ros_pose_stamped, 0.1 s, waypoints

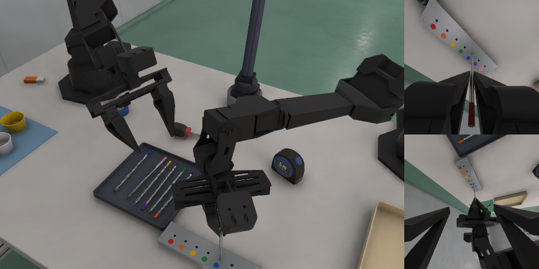R 430 -58 213, 34 61 -71, -87 50 2, 66. L 501 92 109, 17 11 -98, -53 85 0, 5. Camera 841 185 637, -70 -26 -66, -35 94 0
right_pose: {position: {x: 0.4302, y: -0.0578, z: 0.2129}, orientation: {x: -0.462, y: 0.802, z: 0.196, w: 0.324}}
right_gripper: {position: 0.0660}
left_pose: {position: {x: 0.5009, y: 0.0922, z: 0.1091}, orientation: {x: -0.271, y: 0.957, z: 0.030, w: 0.098}}
left_gripper: {position: 0.0054}

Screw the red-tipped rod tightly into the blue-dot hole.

right_pose: {position: {x: 0.4303, y: -0.0579, z: 0.2123}, orientation: {x: -0.461, y: 0.805, z: 0.193, w: 0.318}}
right_gripper: {position: 0.0658}
left_pose: {position: {x: 0.5013, y: 0.0910, z: 0.1087}, orientation: {x: -0.008, y: 0.995, z: 0.010, w: 0.100}}
left_gripper: {position: 0.0000}
